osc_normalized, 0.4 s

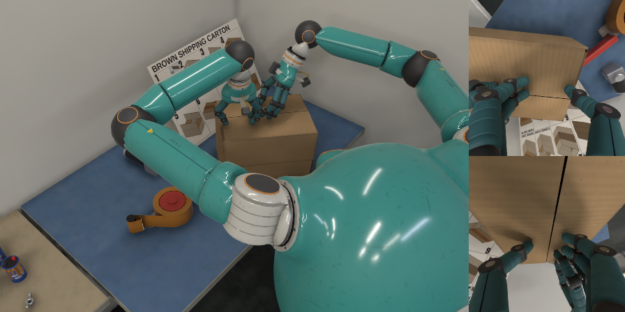R 494 51 1037, -7 51 -86, -99 3 10, 44, tips 0 -30 146, 12 31 146, -12 30 147. L 467 135 1035, 21 -6 -98, 12 99 -4, 55, tips 0 37 145, 12 -35 147, -12 -36 147. Base. Camera -433 412 1786, 70 -20 -69, -28 -96 0

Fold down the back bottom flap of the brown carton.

[-0.006, 0.000, -0.014, 0.000, 0.000, 0.000, 0.34, 0.000, -0.009, 0.001, 0.000, 0.000, 0.000, 0.000, 0.000, 0.000, 0.000, 0.000, 0.000, 0.000, 0.000, 0.000, 0.07, 0.000, 0.021, -0.001, 0.000, -0.017, 0.001, 0.000, -0.009, -0.006, 0.000, 0.000, 0.000]
